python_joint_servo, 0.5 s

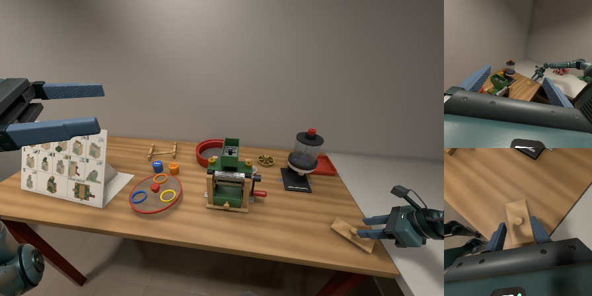R joints 43 78 -63 93 -73 46 -49, 471 -386 945, 37 43 -82, 76 -65 0, 51. L joints 31 37 37 137 -74 87 -5, 328 232 1353, 55 -83 -7, -83 -54 -12, 110. Torso joints 490. Base. Camera 117 12 1438, 82 11 -56, 14 -99 0
right.servo_j([0.757, 1.356, -1.092, 1.621, -1.278, 0.804, -0.859])
right.gripper.move(0.051)
left.servo_j([0.549, 0.641, 0.637, 2.394, -1.296, 1.526, -0.084])
left.gripper.move(0.110)
torso.move(0.490)
base.move(0.000, 0.000, 0.000)

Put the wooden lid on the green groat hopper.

right.servo_j([0.746, 1.329, -1.098, 1.598, -1.288, 0.793, -0.872])
left.servo_j([0.550, 0.641, 0.636, 2.393, -1.297, 1.526, -0.084])
